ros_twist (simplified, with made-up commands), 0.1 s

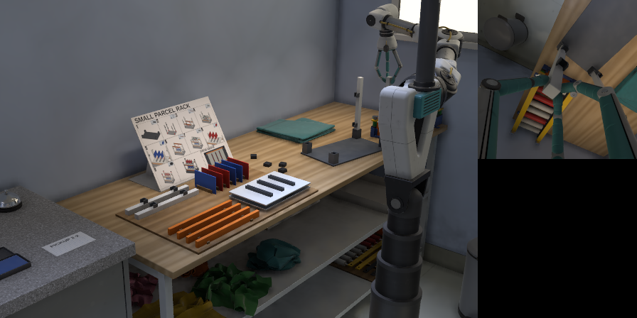R 469 -761 312, -3 -14 -99, 100 -7 -2, 11, tips 0 -21 198, -1 6 198, -7 5 195. Base. Camera -719 1647 945, 60 -71 -36, -77 -64 0

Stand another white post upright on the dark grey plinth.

twist: {linear: {x: 0.010, y: 0.009, z: -0.026}, angular: {x: 0.00, y: 0.00, z: 0.00}}
gripper: {position: 0.037}
thumb: {thumb_x: 0.000, thumb_y: 0.000, thumb_z: 0.000}
index: {index_x: 0.000, index_y: 0.000, index_z: 0.000}
middle: {middle_x: 0.000, middle_y: 0.000, middle_z: 0.000}
cmd_vel: {linear: {x: 0.000, y: 0.000}, angular: {z: 0.00}}
